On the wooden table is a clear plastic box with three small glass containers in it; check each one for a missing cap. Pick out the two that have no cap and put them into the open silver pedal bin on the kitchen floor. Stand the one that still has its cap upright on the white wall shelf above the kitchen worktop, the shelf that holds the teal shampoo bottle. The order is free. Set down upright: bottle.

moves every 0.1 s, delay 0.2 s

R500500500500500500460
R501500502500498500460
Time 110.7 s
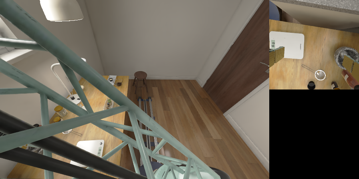C544 R367651283500600500400500500176e447481265

R503501506500495499460
R507502512500491498500
R511503518500486497460
R513503523500483497460
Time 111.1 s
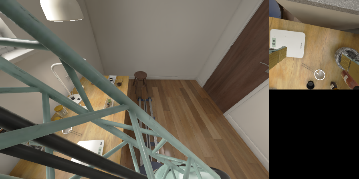C544 R369651286501600500400501492152e447481267

R514504525500482497460
R514504524500482496460
R514504524501482496460
R513504524501482496460
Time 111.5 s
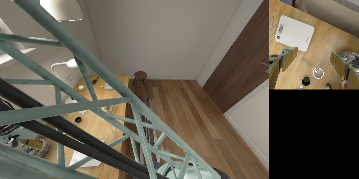C544 R375653296506600500406505466094e447482273

R514504524501482496468
R514504525501481496500
R514504524501481496500
R514504524501482496500
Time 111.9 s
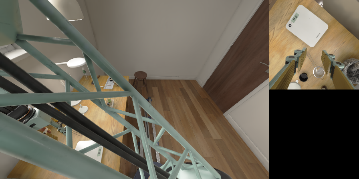C544 R381654306510599503420510441048e447483278

R514504524501482496500
R514503524501482496500
R514503525501481496500
R514504524501481496500
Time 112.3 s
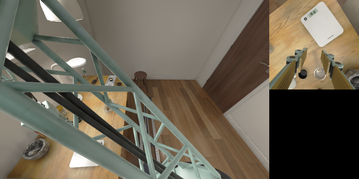C544 R387656317514599506440514421048e448485283

R513504524502482496500
R514504525502482496500
R515504525501481496500
R516504526501481497500
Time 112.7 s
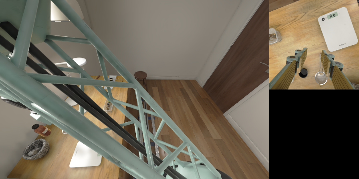C544 R393658328517598511466516407048e449486287

R516505529501482497500
R517505531501482496500
R517505531501482496500
R517504529501482496500
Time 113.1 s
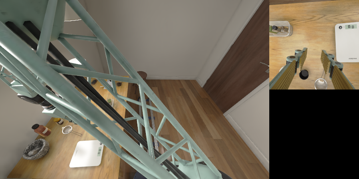C544 R400660340518597516494517402048e451486293

R517504528502481497500
R516506528502481497500
R515505528501482496500
R515505527501482496500
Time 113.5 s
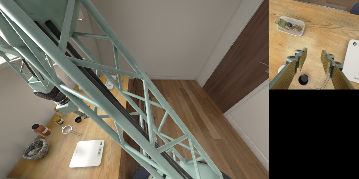C544 R408662353517596521523517404048e454486299

R515505526501481496500
R515504525502481497500
R513505525502482497500
R514504524501482496500
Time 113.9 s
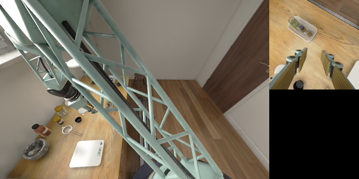C544 R414664364516595526550515415048e457487305

R514504524501481496500
R513504524501482497500
R513504523501482497500
R512504522501481497500
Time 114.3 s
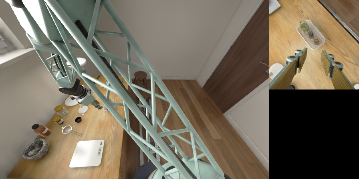C544 R420666375513595530572512432048e461487311

R511504521501481497500
R511504520501482496500
R511505520501482496500
R511504519501482497500
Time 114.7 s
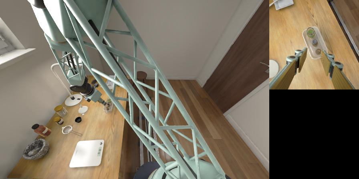C544 R425668384508594533589508456048e464488316

R511503519501482497500
R509504517501482497500
R509504517500482497500
R508503514500485497500
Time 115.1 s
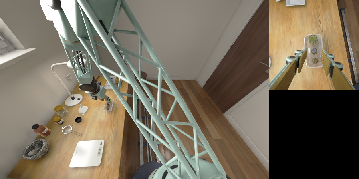C544 R430670392504594535598503482048e469489322

R506502511501490498500
R503501506501494499500
hold
hold
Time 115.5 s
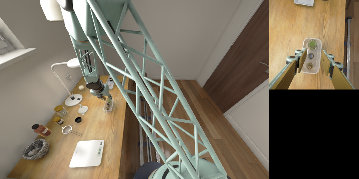C544 R433672397500593536600500499048e472489326

R499501500
R495504498500501500500
R491510495
R493522495
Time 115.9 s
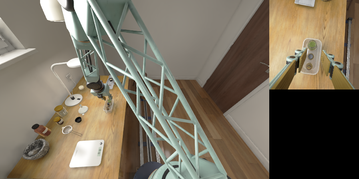C544 R432672397500593536600500499048e471490326

R496531498
R498531500
R499524499
R500518499501500501500
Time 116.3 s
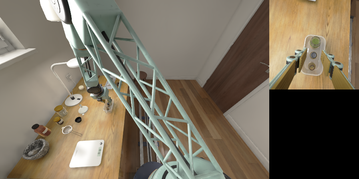C544 R430684396501593536600499499048e465498330

R500515500
R500508500
hold
hold
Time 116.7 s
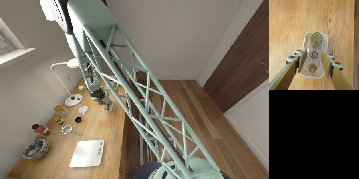C544 R430690395500593536600500499048e462502332

R500500500500500500460
R500501500500500500460
R500500500500500500460
R500500500500500500460
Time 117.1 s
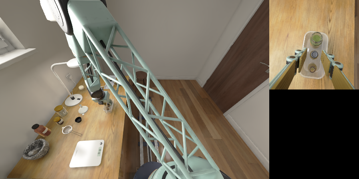C544 R430690395500593536600500499040e462502332

hold
hold
hold
hold
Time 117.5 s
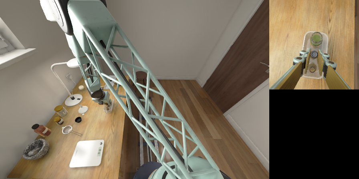C544 R430690395500593536600500499022e462502332

R500498500
R500493500e501493500
R500485500e500485501
R500478500e501478501
R500474500499500500500e502475499
R500475500e502476499
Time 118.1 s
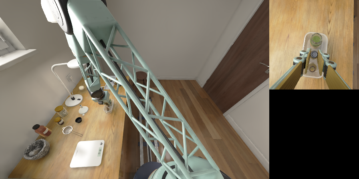C544 R430689395500593537600500499022e462501332

R500477500e501477499
R500480500e499480500
R500479500e499479500
R500478500e499479500
